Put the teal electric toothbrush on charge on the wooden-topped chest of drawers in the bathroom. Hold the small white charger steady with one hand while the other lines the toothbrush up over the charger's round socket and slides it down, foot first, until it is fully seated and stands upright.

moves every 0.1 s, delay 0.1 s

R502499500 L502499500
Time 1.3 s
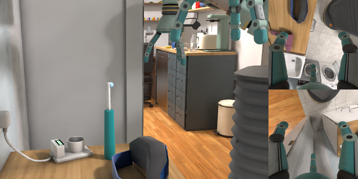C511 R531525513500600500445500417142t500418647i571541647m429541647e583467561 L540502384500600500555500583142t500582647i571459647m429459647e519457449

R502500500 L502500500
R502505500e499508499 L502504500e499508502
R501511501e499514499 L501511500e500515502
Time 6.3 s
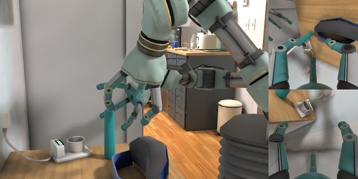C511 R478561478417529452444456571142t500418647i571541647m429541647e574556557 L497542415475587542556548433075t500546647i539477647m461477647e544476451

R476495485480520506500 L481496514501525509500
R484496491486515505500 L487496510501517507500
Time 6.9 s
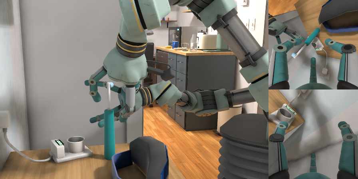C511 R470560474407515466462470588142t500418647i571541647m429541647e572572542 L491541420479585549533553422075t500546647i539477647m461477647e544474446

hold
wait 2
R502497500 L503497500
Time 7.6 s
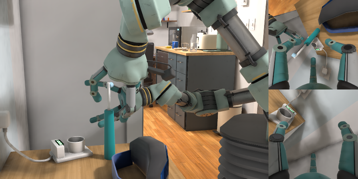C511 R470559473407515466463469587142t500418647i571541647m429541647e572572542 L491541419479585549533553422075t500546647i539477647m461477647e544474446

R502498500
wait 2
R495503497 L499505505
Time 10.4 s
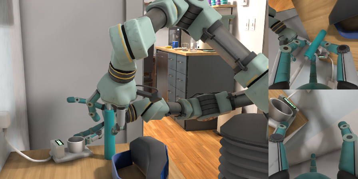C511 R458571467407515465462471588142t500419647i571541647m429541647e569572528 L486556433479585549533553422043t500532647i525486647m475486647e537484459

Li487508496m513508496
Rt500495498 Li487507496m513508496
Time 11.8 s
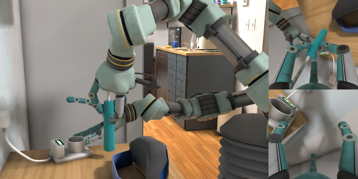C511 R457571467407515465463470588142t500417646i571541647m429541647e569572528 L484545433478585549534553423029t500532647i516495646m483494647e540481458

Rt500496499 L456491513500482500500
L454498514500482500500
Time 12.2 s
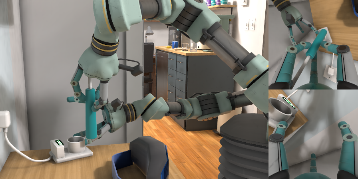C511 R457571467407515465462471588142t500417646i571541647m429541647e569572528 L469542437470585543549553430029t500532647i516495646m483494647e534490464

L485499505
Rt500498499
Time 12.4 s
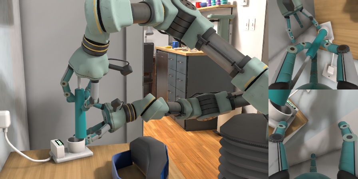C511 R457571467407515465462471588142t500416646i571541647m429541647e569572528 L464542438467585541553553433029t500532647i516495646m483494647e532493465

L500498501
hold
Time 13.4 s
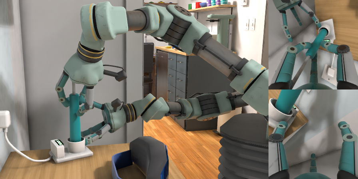C511 R457571467407515465462470588142t500417646i571541647m429541647e569572528 L462548439466585541553553434029t500532647i516495646m483494647e530497467

Rt500500501 L502509500
L501507500
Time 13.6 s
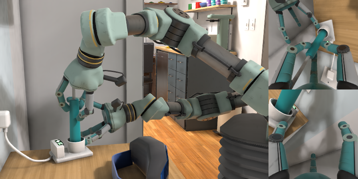C511 R458571467407515465462471588142t500417646i571541647m429541647e569572528 L462550439466585541553553434029t500532647i516495646m483494647e529498467

L501504500
Rt500500499
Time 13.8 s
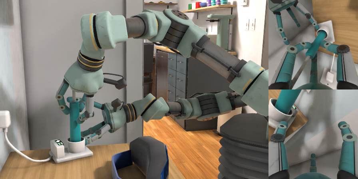C511 R458571467408515465462470588142t500418647i571541647m429541647e569572528 L462551439466585541553553434029t500532647i516495646m483494647e529499467

hold
hold
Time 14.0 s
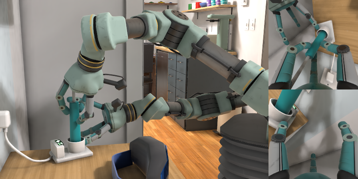C511 R458571466407515465462470588142t500418647i571541647m429541647e569572527 L462551439466585541553553434029t500532647i516494646m483494647e529499467

Li493501498m507502498
L502500499i499500500m500501500
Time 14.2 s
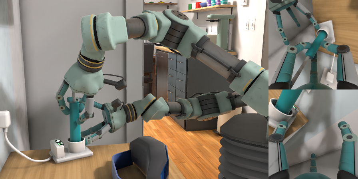C511 R458571466407515465462470588142t500418646i571541647m429541647e569572527 L462551439466585541553553434029t500532647i516494646m483494647e529499467

Lt500502500i501499500m499499500
L503499498t500503500i502499500m498499500
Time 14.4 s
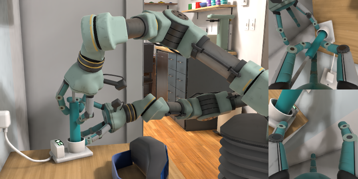C511 R458571466407515465462470588142t500418646i571541647m429541647e569572527 L462551439466585541553553434030t500532647i517494647m482493647e529499467

Lt500505500i503498499m497498499
L503496498t500508500i510493499m490493499
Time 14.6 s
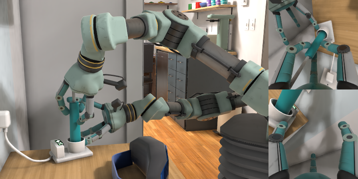C511 R458571466407515465462470588142t500418646i571541647m429541647e569572528 L462552439466585541553553434034t500535647i519493647m481493647e529499467

L506491495t500512500i518488500m483488499
R502499502 L510485490t500508500i515489500m486489500
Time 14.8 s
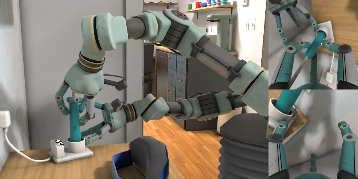C511 R458571466408515465462470588142t500418646i571541647m429541647e569572528 L463551439466585541553553434044t500539647i523490646m476489647e529498467

R504491503 L514480485t500502500i509492500
R508482506t500501500 L518477480t500496500
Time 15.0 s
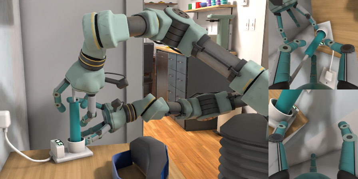C511 R458571466407515465462470588142t500418646i571541647m429541647e569572528 L464549437466585541553553434065t500545647i534482647m467482647e530495465

R521473511 L524471473
R535469517e506501536 L530466466t500497500
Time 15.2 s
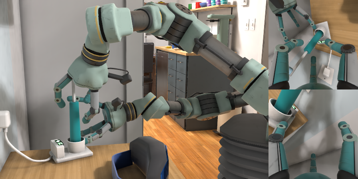C511 R459568468407515466463470588142t500418646i571541647m429541647e569571531 L467545433466585541553553434066t500543647i535480646m465481647e532491463

R545469522e510504543 L534462461e519464468
R547470522t500499500e511502542 L534463461e520466467
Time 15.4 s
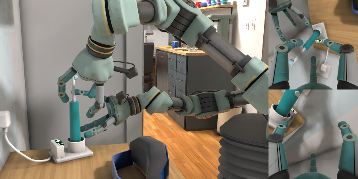C511 R465563470407515466463469588142t500419646i571541647m429541647e571572538 L472540427466585541553553434065t500541647i535480646m465480647e536485458

R539475518e509500532 L528469467e517473471
R529482513e507499523 L521477476
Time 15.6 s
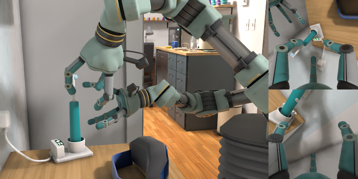C511 R473559474407515466463469588142t500418646i571541647m429541647e573572545 L478533420466585541553553434065t500541647i535480646m465480647e540479452

R516489508 L512487486
R508494504 L506493494
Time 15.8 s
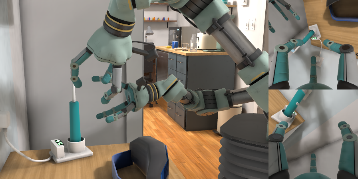C511 R477556476407515466463469587142t500418646i571541647m429541647e574572548 L481530416466585541553553434065t500541647i535480646m465480647e542477449

hold
hold
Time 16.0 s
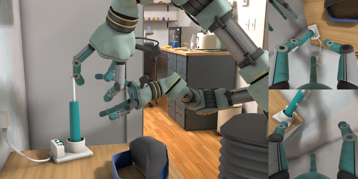C511 R478555477407515466463469587142t500418646i571541647m429541647e574572548 L481529415466585541553553434065t500541647i535480646m465480647e542476449

hold
hold
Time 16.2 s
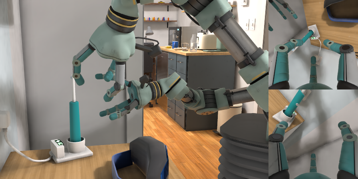C511 R478555477407515466463469587142t500418646i571541647m429541647e574572548 L481529415466585541553553434065t500541647i535480646m465480647e542476449

hold
L502498501
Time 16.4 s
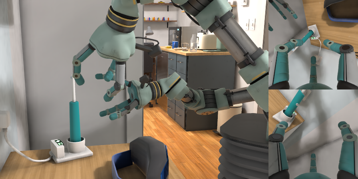C511 R478555477407515466463469587142t500418646i571541647m429541647e574572548 L481529415466585541553553434065t500541647i535480646m465480647e542476449

hold
hold
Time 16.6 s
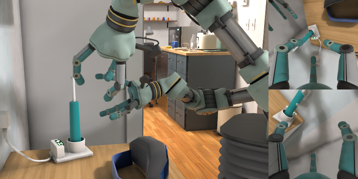C511 R478555477407515466462469587142t500418646i571541647m429541647e574572548 L482529416466585541553553434065t500541647i535480646m465480647e542476449

hold
hold
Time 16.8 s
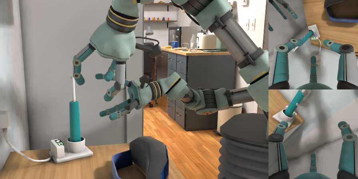C511 R478555477407515466462469587142t500418646i571541647m429541647e574572548 L482529416466585541553553434065t500541647i535480646m465480647e542476449

hold
hold
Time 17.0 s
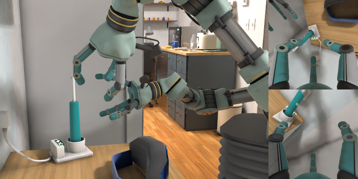C511 R478555477407515466462469587142t500418646i571541647m429541647e574572548 L482529416466585541553553434065t500541647i535480646m465480647e542476449

hold
hold
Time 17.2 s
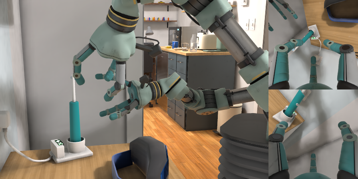C511 R478555477407515466462469587142t500418646i571541647m429541647e574572548 L482529416466585541553553434065t500541647i535480646m465480647e542476449

hold
hold
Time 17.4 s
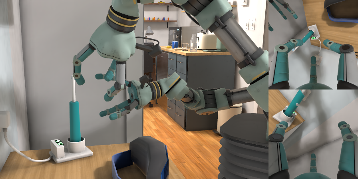C511 R478555477407515466462469587142t500418646i571541647m429541647e574572548 L482529416466585541553553434065t500541647i535480646m465480647e542476449

hold
hold
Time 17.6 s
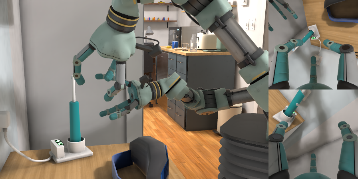C511 R478555477407515466462469587142t500418646i571541647m429541647e574572548 L482529416466585541553553434065t500541647i535480646m465480647e542476449

hold
hold
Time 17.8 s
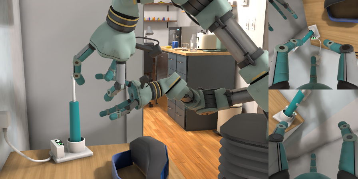C511 R478555477407515466462469587142t500418646i571541647m429541647e574572548 L482529416466585541553553434065t500541647i535480646m465480647e542476449

done
